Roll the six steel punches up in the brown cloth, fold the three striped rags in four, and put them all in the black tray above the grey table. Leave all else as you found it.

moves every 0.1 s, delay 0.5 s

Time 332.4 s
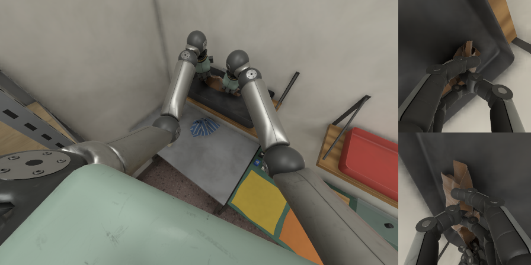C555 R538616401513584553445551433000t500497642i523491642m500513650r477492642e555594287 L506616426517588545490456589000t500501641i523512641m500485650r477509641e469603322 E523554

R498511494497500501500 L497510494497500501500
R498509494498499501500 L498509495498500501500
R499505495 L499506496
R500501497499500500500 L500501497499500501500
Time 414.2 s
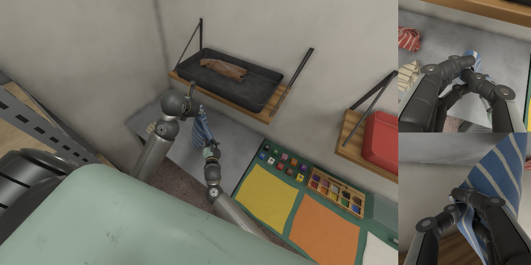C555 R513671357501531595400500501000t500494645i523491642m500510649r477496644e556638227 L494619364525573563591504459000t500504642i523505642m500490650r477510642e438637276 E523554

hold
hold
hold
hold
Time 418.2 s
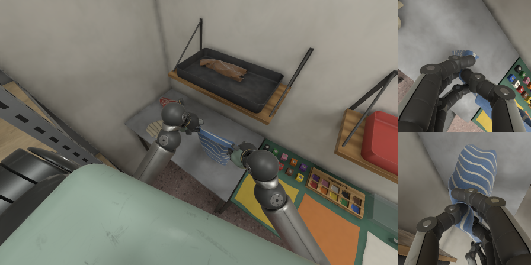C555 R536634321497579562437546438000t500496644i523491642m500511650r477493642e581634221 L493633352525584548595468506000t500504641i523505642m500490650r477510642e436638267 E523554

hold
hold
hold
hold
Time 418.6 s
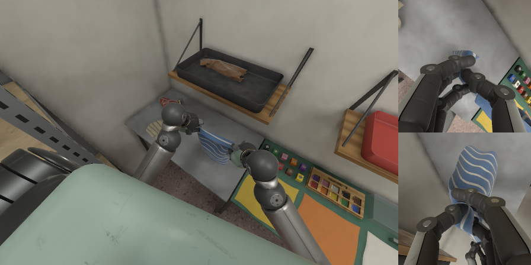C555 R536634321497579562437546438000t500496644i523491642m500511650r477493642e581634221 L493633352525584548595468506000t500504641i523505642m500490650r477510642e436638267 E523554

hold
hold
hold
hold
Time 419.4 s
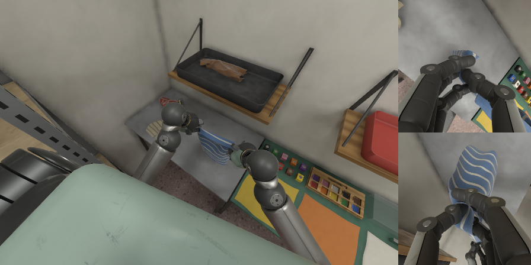C555 R536634321497579562437546438000t500496644i523491642m500511650r477493642e581634221 L493633352525584548595468506000t500504641i523505642m500490650r477510642e436638267 E523554

hold
R499500498500501500500 L499500498
R495505492497506502500 L496505491498500500500
R492510485494511505500 L493511484496500501500
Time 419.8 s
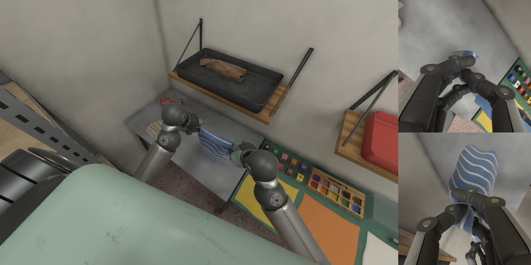C555 R536634321497579562437546438000t500496644i523491642m500511650r477493642e581634221 L493633352525584548595468506000t500504641i523505642m500490650r477510642e436638267 E523554

R492512483493513506500 L492514483495500501500
R494513486494512506500 L494515486496500501500
R500516494495510505500 L500517494497499500500
R505517501497508504500 L506518502498498500500
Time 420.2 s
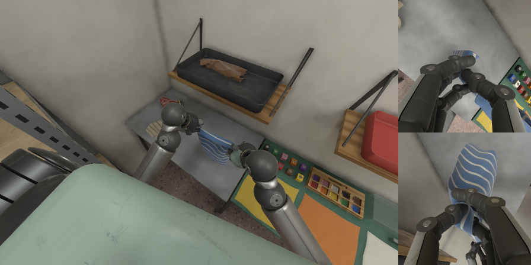C555 R535635319499580560434544440000t500496644i523491642m500511650r477493642e583633223 L492635351525585547595468506000t500504641i523505642m500490650r477510642e435638265 E523554

R508518506498507504500 L509519506498498500500
R509518508498506503500 L509518508
R510517510498504501500 L510517511500498501500
R511517513499501500500r500498499 L511517513
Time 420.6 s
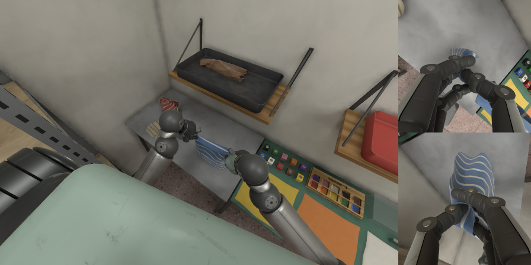C555 R534641314502585552421533449000t500496644i523491642m500511650r477493642e586632224 L491642346524587542595470509000t500504641i523505642m500490650r477510642e434638259 E523554

R512518514499500499500 L511518515500499501500
R512518514498500499500 L512517515500499501500
R512518515498499499500 L513517515500499502500
R512518515499499499500 L512517515500498502500
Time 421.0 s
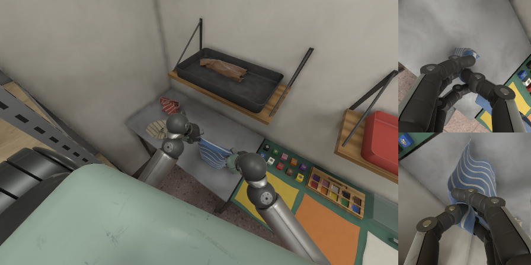C555 R537649318503587549415528455000t500496644i523491642m500511650r477494643e581634221 L495650350522588541595471512000t500504641i523505642m500490650r477510642e436638261 E523554

R512518514499500498500 L511517515
R512517514499500498500 L512517515500499501500
R513517515499500499500 L512517515500499501500
R511517515499500499500 L512517515500499501500
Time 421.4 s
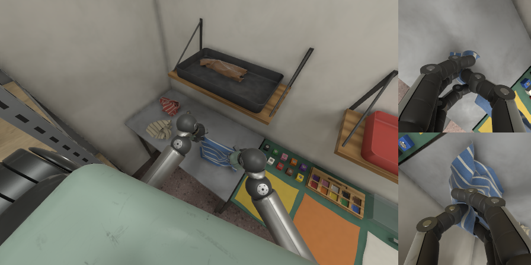C555 R543658325503588547416527454000t500496644i523491642m500511650r477494643e571637219 L500658357519589541595473514000t500504641i523505642m500490650r477510642e440638266 E523554

R511517514498500499500 L512517514500499502500
R512517514 L511517514500498502500
R511517514499499499500 L511517515
R510517513499499499500 L511516514500499501500
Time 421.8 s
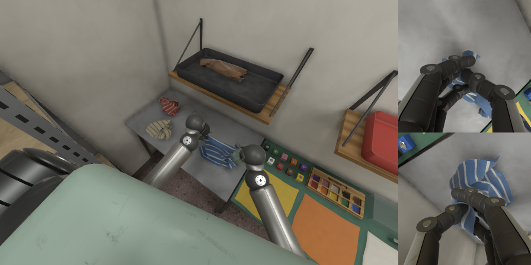C555 R548666332505589545417528453000t500496644i523491642m500511650r477494643e565638222 L505666364517590541596475516000t500504641i523505642m500490650r477510642e445638271 E523554

R507510508 L507509508
hold
hold
hold
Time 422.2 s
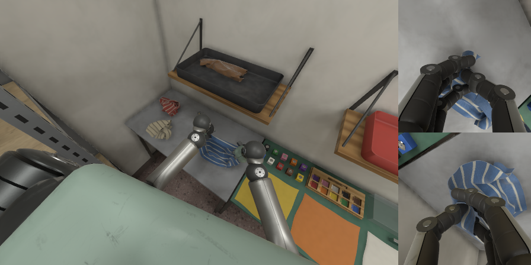C555 R553674339506590542417528451000t500496644i523491642m500511650r477494643e561638226 L511675371514590541596477518000t500504641i523505642m500490650r477510642e451637276 E523554

L500499499
hold
R501499500
L501499500
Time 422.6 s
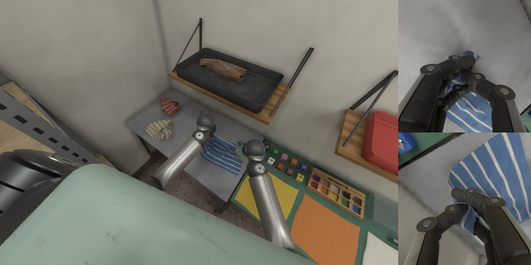C555 R555677341506590542418528451000t500496644i523491642m500511650r477494643e560637227 L512677373513590541596478518000t500504641i523505642m500490650r477510642e453636277 E523554

hold
R500499499 L500499499
hold
hold
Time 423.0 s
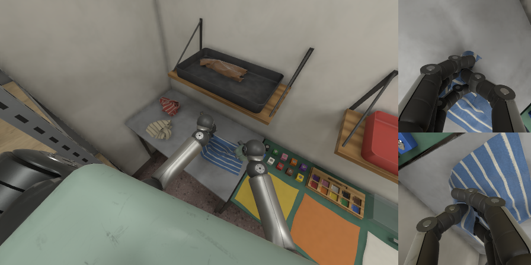C555 R555677342506590542418528451000t500496644i523491642m500511650r477494643e560637228 L512677373513590541596478518000t500504641i523505642m500490650r477510642e453636278 E523554

R506505508e493499509 L505506507501497499500
R511512516e489497516 L511512515501494497500
R513514518 L514513519501493496500e518495511
R513514518500500501500 L513514519502493497500
R513513518 L512513518502493497500
R513513517 L513512518501493497500
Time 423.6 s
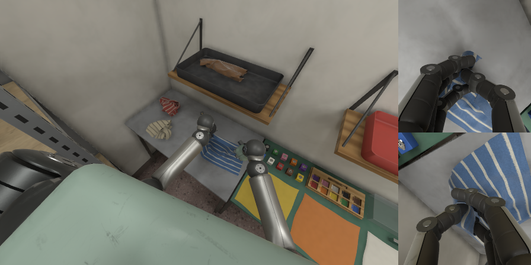C555 R556677342506590542418528451000t500496644i523491642m500511650r477494643e559637229 L513677374513590541596478519000t500504641i523505642m500490650r477510642e454636279 E523554

R513512517 L513512518501493497500
R513511518 L513511519502493497500
R513509518 L513509517502494496500
R512507518501499499500 L511507516502494496500
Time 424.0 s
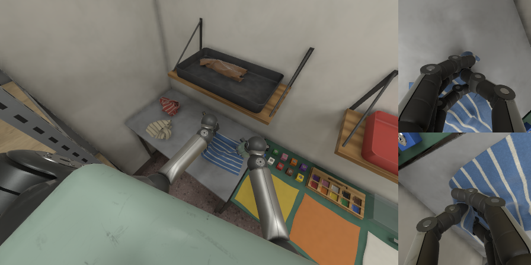C555 R561683351505591542417527451000t500496644i523491642m500511650r477493643e555635236 L519684382513589544592473528000t500504641i523505642m500490650r477510642e462633283 E523554

R513506517502499498500 L511506515502494496500
R513505517502499498500 L511505515502494496500
R513505517502499498500 L511505515503495496500
R512505518502499498500 L511505516503494496500
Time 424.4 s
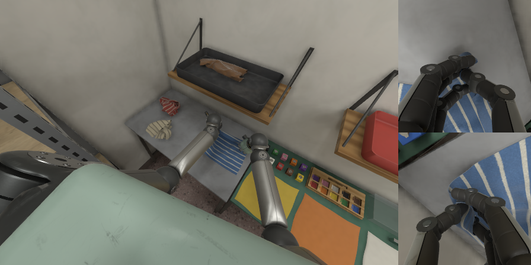C555 R567689359505591542417528451000t500496644i523491642m500511650r477494643e556632245 L524689391512588547587468537000t500504641i523505642m500490650r477510642e471629289 E523554

R512505518502500498500e504486523 L511505516502494496500
R512504517502500498500 L510504515501495496500
R507502509 L506501508501497497500
hold
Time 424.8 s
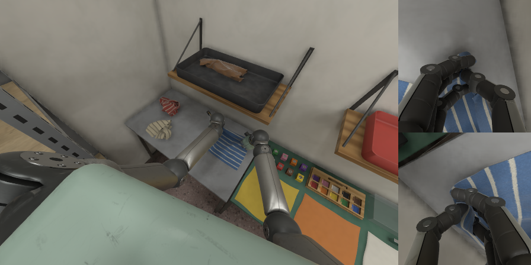C555 R573692368507590544419531450000t500496644i523491642m500511650r477494643e560628253 L530693398513585550581462544000t500504641i523505642m500490650r477510642e478623294 E523554

hold
hold
hold
hold
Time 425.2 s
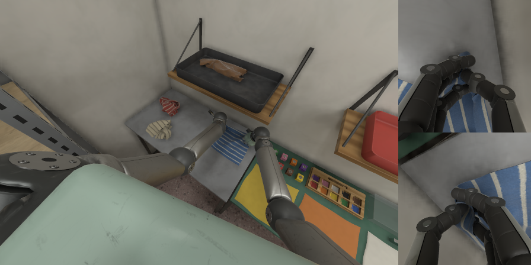C555 R578694375509588546420534451000t500496644i523491642m500511650r477493643e561623260 L534695405514583554575456549000t500504641i523505642m500490650r477510642e483616301 E523554

L498499499
hold
hold
hold
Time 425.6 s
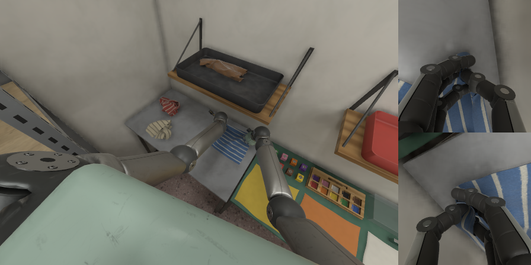C555 R579694376509588546420534451000t500496644i523491642m500511650r477493643e562623260 L535695405514583554575455549000t500504641i523505642m500490650r477510642e483616301 E523554

R500499499
hold
R497495494501500500500 L496494495
R490488485504501500500 L489487486501501500500e486520481
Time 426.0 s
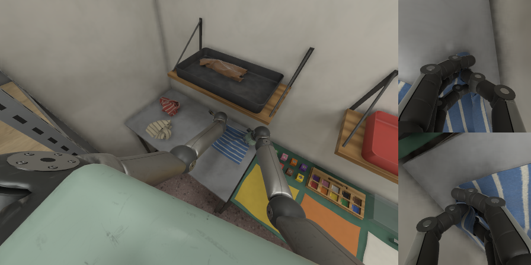C555 R579694376509588546420534451000t500496644i523491642m500511650r477494643e561623260 L534695405514583554575455549000t500504641i523505642m500490650r477510642e483617301 E523554

R485482478506501500500 L484482479502502500500
R484479476507501500500 L483480477502503500500
R485480477507501500500 L484480479502503500500
R486482478506502500500e491512470 L485481481502502500500
R485481479505501501500 L485481481501502500500
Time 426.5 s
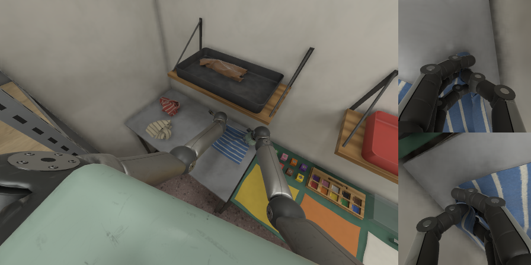C555 R577693374509588547420535451000t500496644i523491642m500511650r477494643e560627254 L533694404514583554575455549000t500504641i523505642m500490650r477510642e479621295 E523554

R485479480504501501500 L484480480501502499500
R486478480504501501500 L485478480502501498500e483510481
R486477479504501501500 L485477480502501498500e483508482
R486477480503501501500 L485477481501502498500e485507483
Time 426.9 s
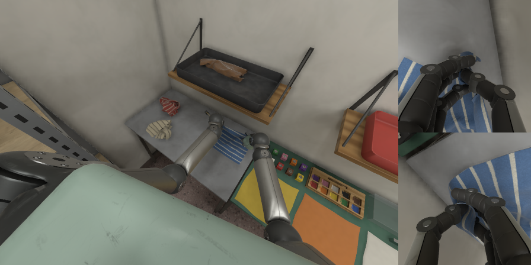C555 R571685365510582556419539456000t500496644i523491642m500511650r477494643e557634240 L526685395517581556577454544000t500504641i523505642m500490650r477510642e472630284 E523554

R486477481503501501500 L485478482501502498500e486506484
R487476482503501501500 L486477483501501498500
R488474483503501501500 L487475483501501498500
R490473485504501501500 L489473485502501498500
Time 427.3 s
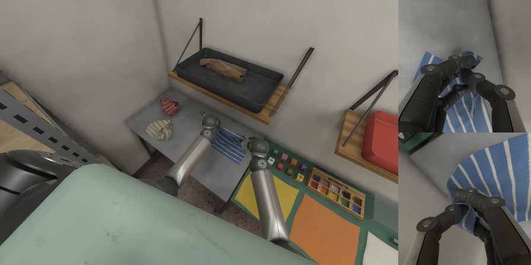C555 R564676355509579561418541460000t500496644i523491642m500511650r477494643e556637228 L520676386520580557577451541000t500504641i523505642m500490650r477510642e464635274 E523554

R491471486504501501500 L490471487502501497500
R492470488504501502500e509500495 L491470489501501497500
R493469490504500502500e510499499 L492469490501500497500
R493469490503500501500e518497502 L492469491501500497500
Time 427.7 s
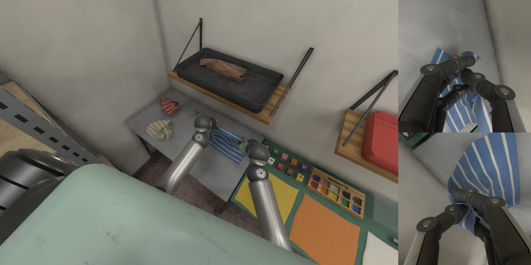C555 R558665348509576564417541463000t500496644i523491642m500511650r477495644e559638221 L514666378524578558576448538000t500504641i523505642m500490650r477510642e458637267 E523554

R493468490504501501500e526495508 L492470491502501497500
R494475492 L494476493
L497488496
R499497499
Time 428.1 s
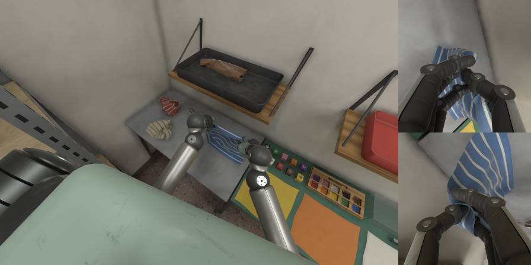C555 R553653342508572569415541466000t500496644i523491642m500512650r477495644e565638219 L510653373528575559575444536000t500503641i523505642m500490650r477510642e454638264 E523554

hold
R500498499501500500500 L500499500500500499500
hold
R500499498
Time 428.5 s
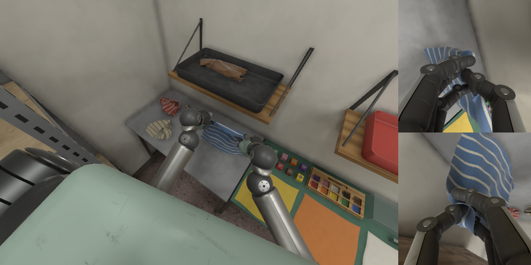C555 R551641339507570571415542468000t500496644i523491642m500512650r477496644e575636222 L507642369531573561573441534000t500503641i523505642m500490650r477510642e451638265 E523554

hold
hold
hold
hold
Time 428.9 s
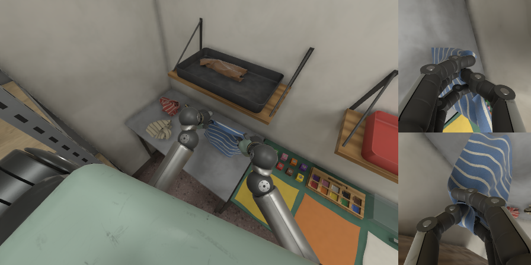C555 R551641338507569572415542468000t500496644i523491642m500512650r477496644e575636222 L507642369531573561573440534000t500503641i523505642m500490650r477510642e453638264 E523554

hold
hold
hold
hold
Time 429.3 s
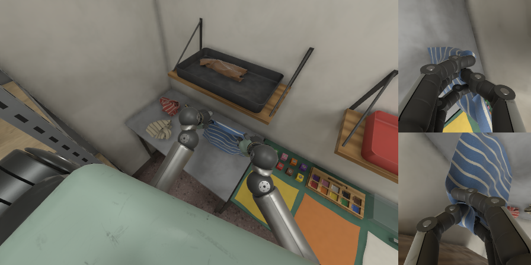C555 R551641338507569572415542468000t500496644i523491642m500512650r477496644e575636222 L507642370531573561573441534000t500503641i523505642m500490650r477510642e453638264 E523554

hold
hold
hold
hold
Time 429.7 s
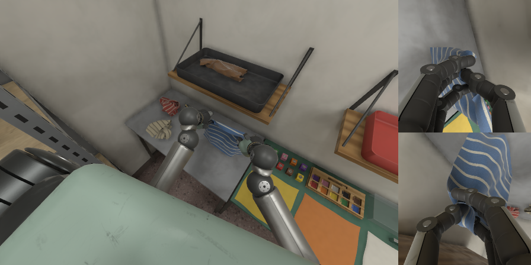C555 R551642338507569572415542468000t500496644i523491642m500512650r477496644e575636222 L507642370531573561573441534000t500503641i523505642m500490650r477510642e452638264 E523554

hold
hold
hold
hold
